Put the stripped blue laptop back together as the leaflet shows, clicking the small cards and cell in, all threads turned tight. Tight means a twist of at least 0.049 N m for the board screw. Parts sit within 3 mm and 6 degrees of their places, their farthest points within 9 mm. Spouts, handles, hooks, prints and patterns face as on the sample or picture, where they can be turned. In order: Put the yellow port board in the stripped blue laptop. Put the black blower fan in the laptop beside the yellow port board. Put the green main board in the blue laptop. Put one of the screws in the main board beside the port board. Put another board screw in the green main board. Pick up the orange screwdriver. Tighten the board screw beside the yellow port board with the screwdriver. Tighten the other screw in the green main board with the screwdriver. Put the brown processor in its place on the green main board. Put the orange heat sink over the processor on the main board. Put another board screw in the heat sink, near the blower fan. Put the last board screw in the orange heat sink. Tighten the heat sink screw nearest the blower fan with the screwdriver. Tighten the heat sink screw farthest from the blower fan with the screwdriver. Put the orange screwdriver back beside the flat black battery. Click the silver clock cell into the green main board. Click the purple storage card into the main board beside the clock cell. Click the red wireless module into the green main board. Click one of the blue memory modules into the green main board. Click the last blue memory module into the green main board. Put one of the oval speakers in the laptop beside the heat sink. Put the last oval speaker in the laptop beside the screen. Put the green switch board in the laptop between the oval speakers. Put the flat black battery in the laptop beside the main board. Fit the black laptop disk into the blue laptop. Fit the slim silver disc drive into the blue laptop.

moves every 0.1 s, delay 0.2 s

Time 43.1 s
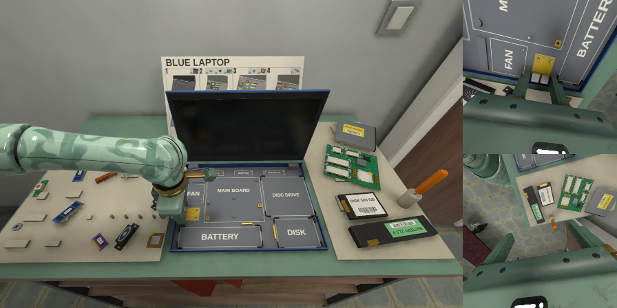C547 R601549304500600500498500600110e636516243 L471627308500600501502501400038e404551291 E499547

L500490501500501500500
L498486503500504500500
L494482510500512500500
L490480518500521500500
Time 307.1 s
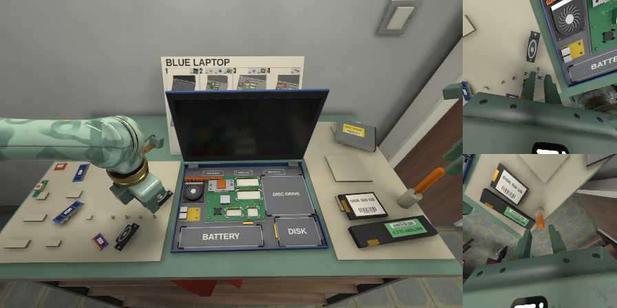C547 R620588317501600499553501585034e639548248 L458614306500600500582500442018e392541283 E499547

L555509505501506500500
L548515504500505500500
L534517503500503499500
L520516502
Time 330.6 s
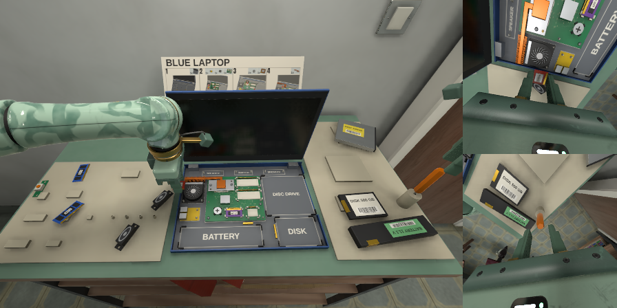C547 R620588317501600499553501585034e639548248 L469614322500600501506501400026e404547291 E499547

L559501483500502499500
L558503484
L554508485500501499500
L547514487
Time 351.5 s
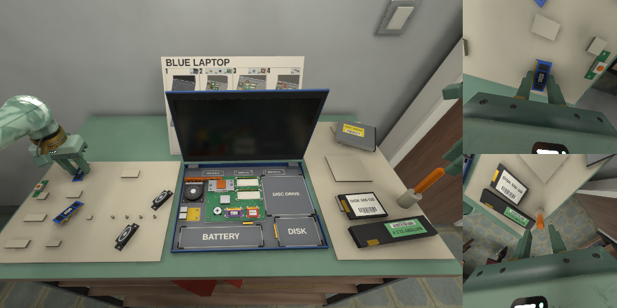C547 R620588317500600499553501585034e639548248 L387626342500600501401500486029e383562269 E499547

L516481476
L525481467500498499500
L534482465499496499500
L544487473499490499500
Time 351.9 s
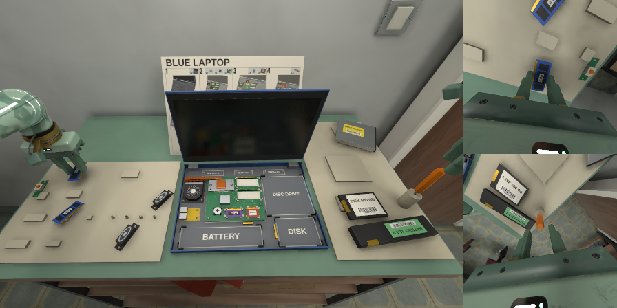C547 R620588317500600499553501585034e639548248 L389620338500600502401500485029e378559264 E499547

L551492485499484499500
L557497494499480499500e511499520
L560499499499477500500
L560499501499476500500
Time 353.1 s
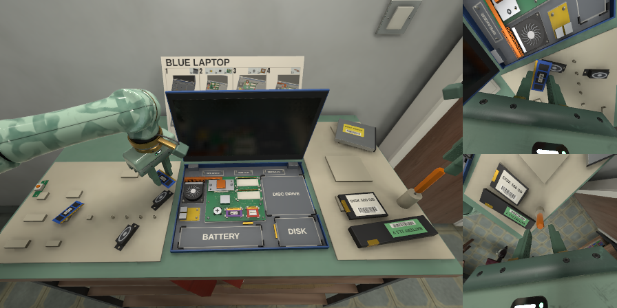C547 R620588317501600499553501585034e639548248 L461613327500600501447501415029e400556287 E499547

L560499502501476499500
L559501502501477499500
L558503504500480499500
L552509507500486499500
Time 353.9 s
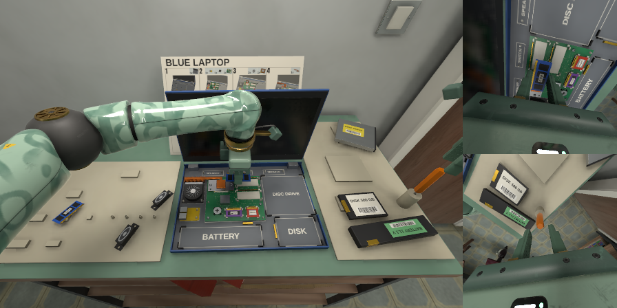C547 R620588317501600499553501585034e639548248 L510617331500600500502500400029e444555301 E499547

L501507501
hold
hold
hold
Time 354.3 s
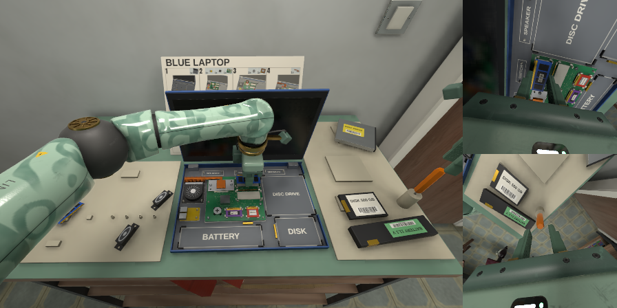C547 R620588317500600499553501585034e639548248 L515622333500600501503501400029e451558300 E499547

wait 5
L499500499
hold
L499501499
L500503499
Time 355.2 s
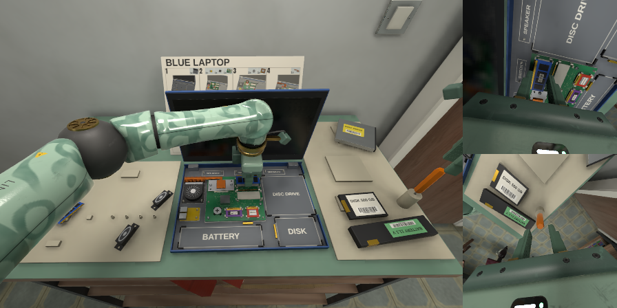C547 R620588317500600499553501585034e639548248 L514622332500600501503501400029e450558300 E499547

L500504499499499500500
L500504500
L500503500500500500500
L500503500
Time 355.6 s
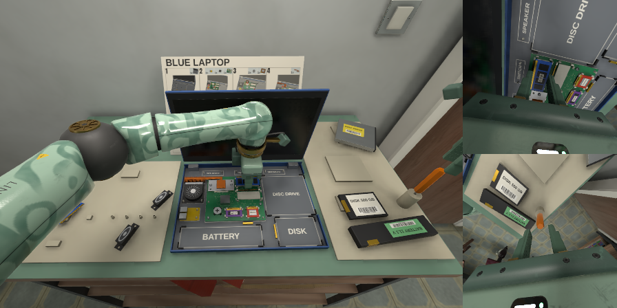C547 R620588317500600499553501585034e639548248 L514624332500600500504500400029e450559300 E499547

L500503500
hold
L499500499
hold
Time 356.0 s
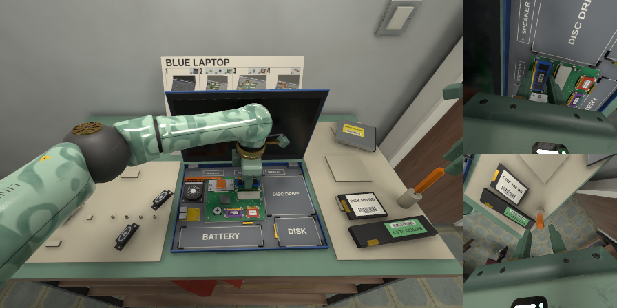C547 R620588317500600499553501585034e639548248 L515625333500600500504500400029e451560300 E499547

hold
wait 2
L499500499500500500510
L499499499500500500507
L500499500
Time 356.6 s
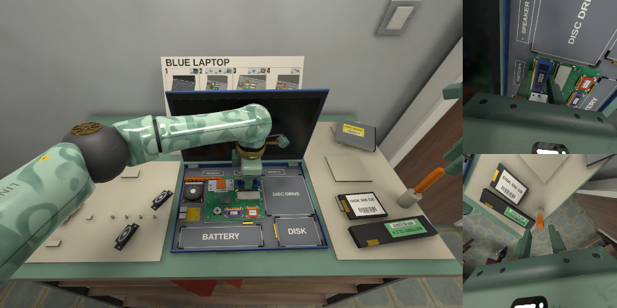C547 R620588317500600499553501585034e639548248 L514625332500600500504500400029e450560299 E499547

hold
L500499499
L500495499
L500491499
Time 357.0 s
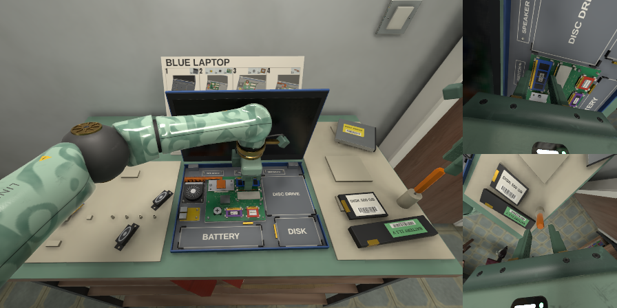C547 R620588317500600499553501585034e639548248 L514625332500600500504500400036e450560299 E499547

L500493499
hold
hold
L500499500500500500464
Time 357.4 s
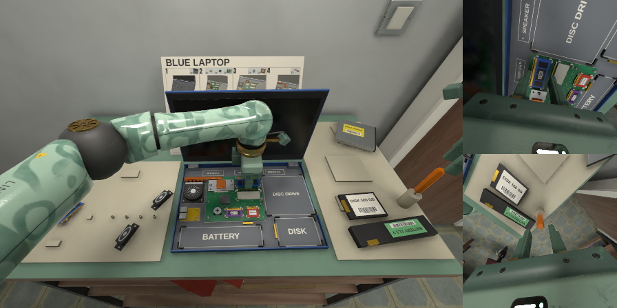C547 R620588317500600499553501585034e639548248 L514623332500600500504500400036e450559300 E499547

hold
hold
hold
L500500499
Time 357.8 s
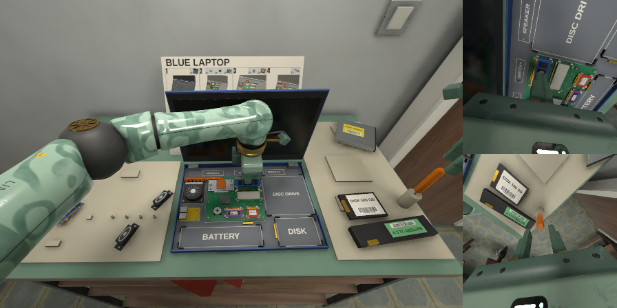C547 R620588317500600499553501585034e639548248 L514622332500600500504500400000e450559300 E499547

L500502499
L500504499
L500505500
L500504500
L499502500
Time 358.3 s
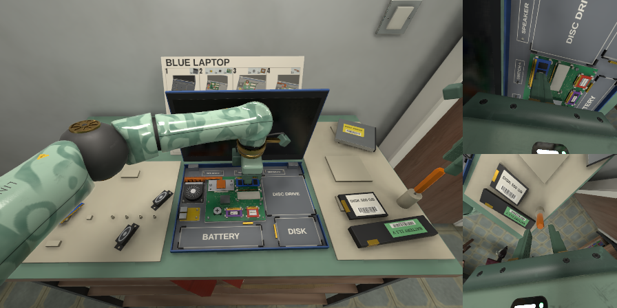C547 R620588317500600499553501585034e639548248 L515624332500600500504500400000e450559300 E499547

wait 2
L499503500
L499504500
L499506500
L499508500
L499510500
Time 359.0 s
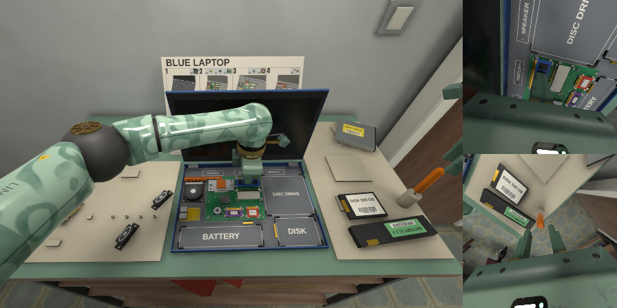C547 R620588317500600499553501585034e639548248 L515624332501600500504500400000e450560300 E499547

L499512500
L499513499
L499514499
hold
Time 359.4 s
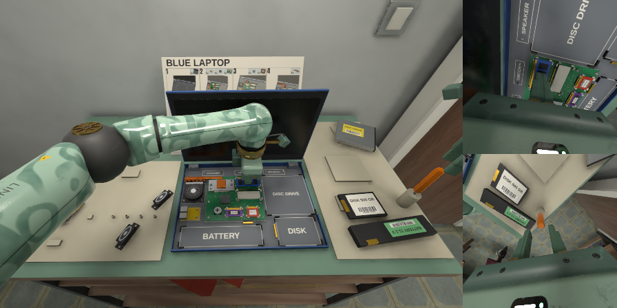C547 R620588317500600499553501585034e639548249 L515624333501600501504501400000e451560300 E499547

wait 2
L500509500
L499504499
L497495499
L493485498500502500500
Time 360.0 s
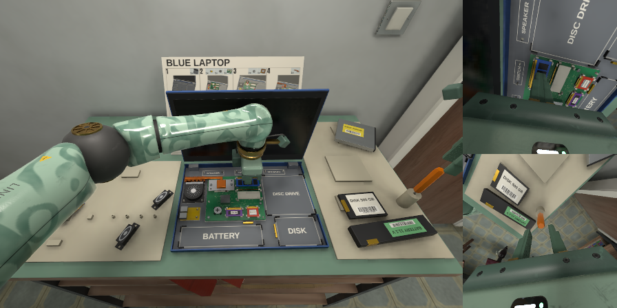C547 R620588317500600499553501585034e639548249 L515625333500600501504501400000e451560300 E499547

L481476496500506499500
L468475493499511499500
L454482492498518500500
L443489489497525500538
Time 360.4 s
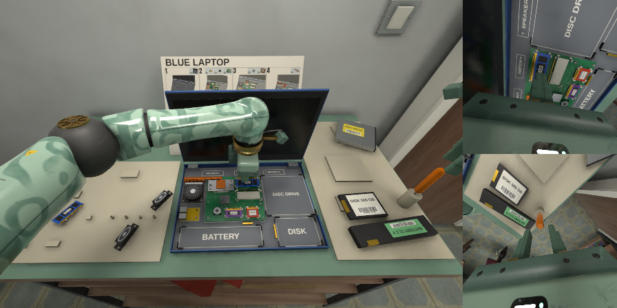C547 R620588317500600499553501585034e639548248 L511619331501600500500500400000e445557301 E499547

L438495487497530499500
L436498487497533499500
L436500487497533499500
L437501488497533499500
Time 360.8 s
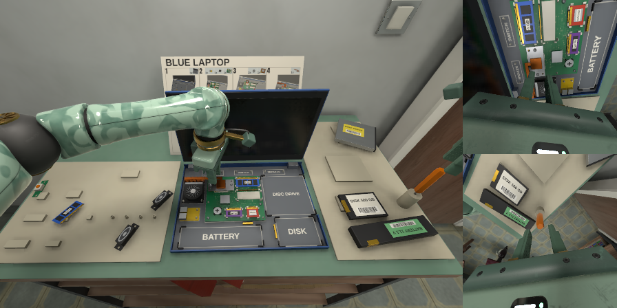C547 R620588317500600499553501585034e639548248 L488613327502600498466499406036e422556298 E499547

L437501488497533499500
L437500487497533498500
L437500487497533497500
L437501487497533497500
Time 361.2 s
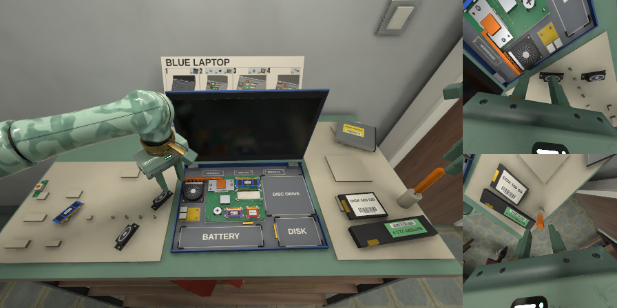C547 R620588317500600499553501585034e639548248 L461614322501600494426497433038e399558287 E499547

L437501487497533497500
L437500488497532497500
L437501488497532497500
L439503488498530496500
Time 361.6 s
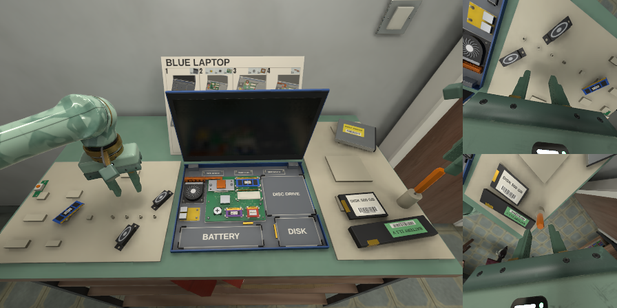C547 R620588317500600499553501585034e639548248 L434614316502599490403499477038e382558270 E499547

L442507488498527496500
L448511489498522497500
L463514493499514498500
L477514496500508500500
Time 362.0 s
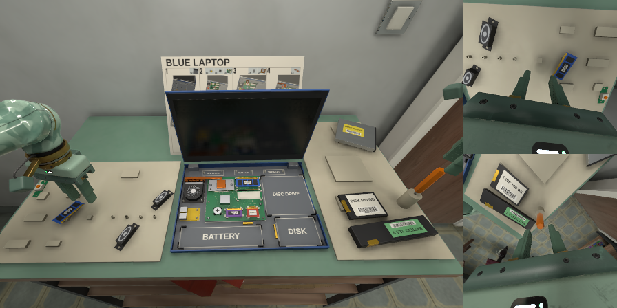C547 R620588317500600499553501585034e639548248 L408615311502599485402505521038e373557255 E499547

L490511498500504500500
L497507499
hold
hold
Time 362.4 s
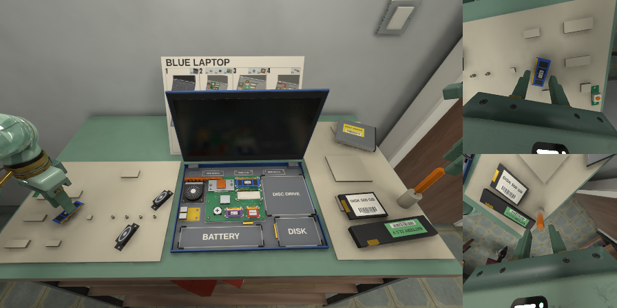C547 R620588317500600499553501585034e639548248 L396621309501599484407507535038e371557250 E499547

hold
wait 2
L501500499
hold
hold
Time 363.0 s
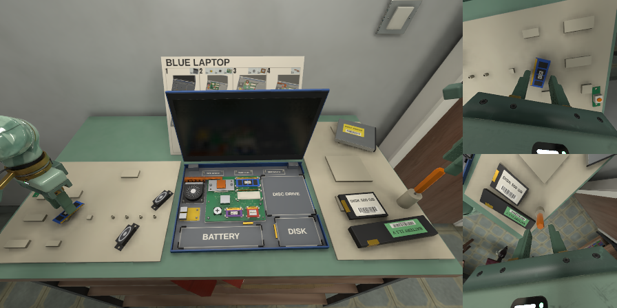C547 R620588317500600499553501585034e639548248 L396622309501599484407507535038e371557250 E499547

hold
L500502500501500501500
L500504500
L500506499501500501500
L500507499501499501500
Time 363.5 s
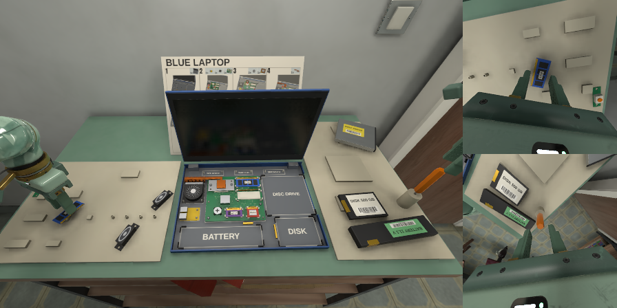C547 R620588317500600499553501585034e639548248 L396622309501599485407506535038e371557250 E499547

L500506499
L500504499
hold
L500501500
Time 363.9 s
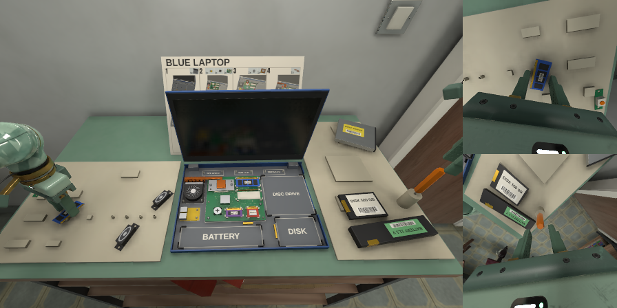C547 R620588317500600499553501585034e639548248 L396625308500599486406505534038e371558250 E499547

L500500500500500500462
hold
hold
hold
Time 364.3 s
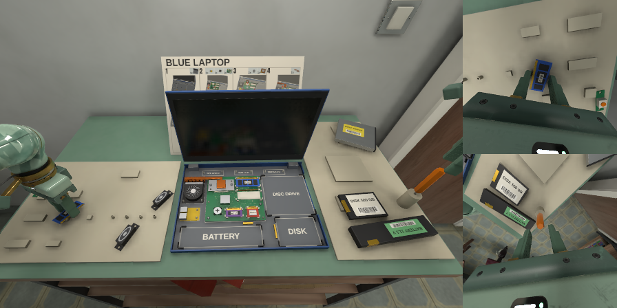C547 R620588317500600499553501585034e639548248 L396626308500599486406505534036e371559250 E499547

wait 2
L500497499
L500494499
L502489500
L506485501500499501500
L518481502501494501500
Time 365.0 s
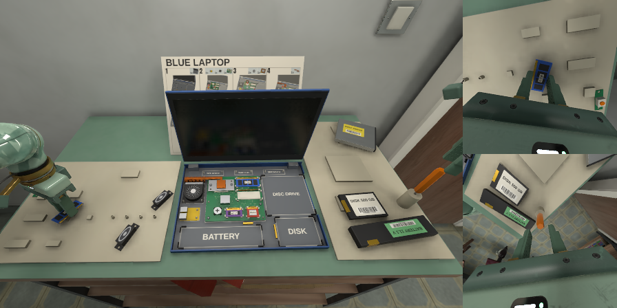C547 R620588317500600499553501585034e639548248 L396624308500599486406504534029e371558249 E499547

L531479503501489501500
L545481504501483502500
L556487506501476503500
L562494506502471504500
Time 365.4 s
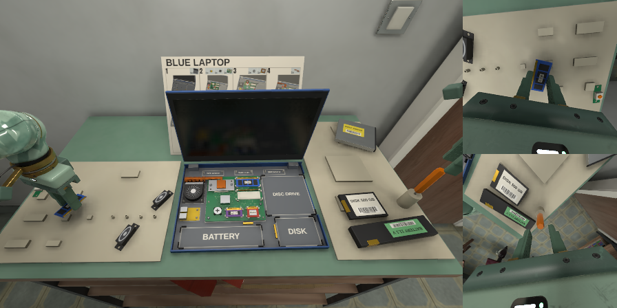C547 R620588317501600499553501585034e639548248 L404617309499599487403503526029e372557252 E499547

L563498506503468504500
L563499506503467503500
L563500506503467502500
L563500507503467502500
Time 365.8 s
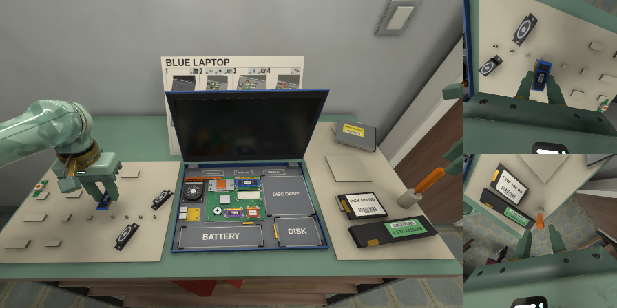C547 R620588317501600499553501585034e639548248 L426614312499599489400498492029e379559266 E499547

L563499507503467502500
L563499506503467502500
L562500506503467502500
L562500506503467501500
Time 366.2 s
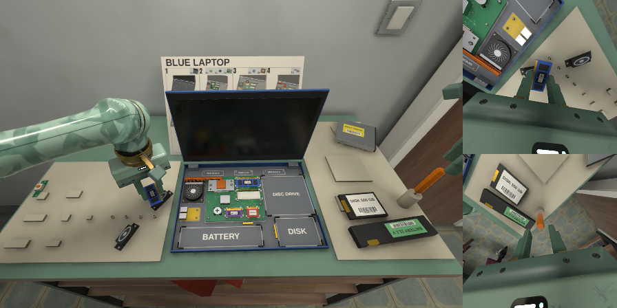C547 R620588317501600499553501585034e639548248 L457614315499600493420495440029e395559283 E499547

L563499506503467500500
L562500507503467500500
L561503506503469500500
L557509506502473500500
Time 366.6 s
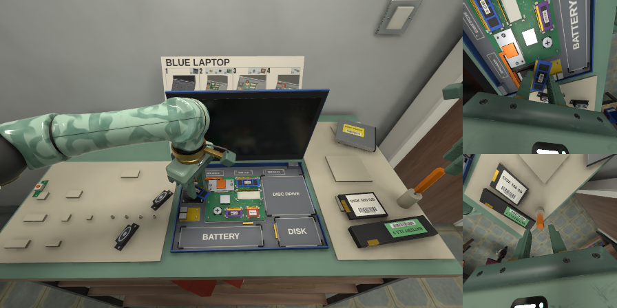C547 R620588317501600499553501585034e639548248 L484614318499600497458497409029e417556296 E499547

L550514505502479499500
L536517504502486499500
L522517502501492499500
L509513501
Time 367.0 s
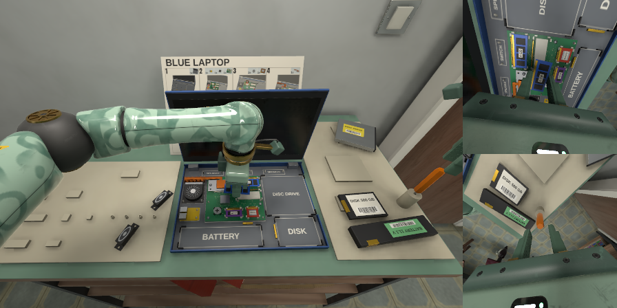C547 R620588317501600499553501585034e639548248 L509617321499600499496499400029e440556301 E499547

L502507501
L499503500
hold
hold
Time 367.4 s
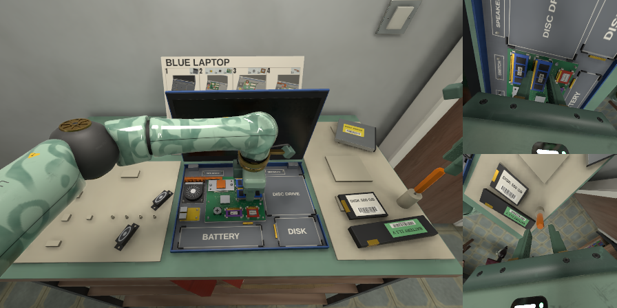C547 R620588317500600499553501585034e639548248 L515623322500600500503500400029e447559300 E499547

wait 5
L499500500
L499501500501499500500
L499503500
L500504500
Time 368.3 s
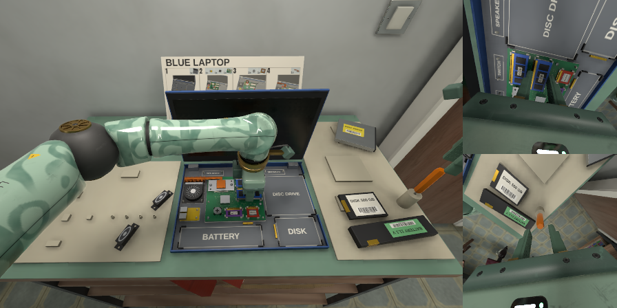C547 R620588317500600499553501585034e639548248 L515623322500600500503500400029e446559300 E499547

L500503500
L500502499
hold
hold
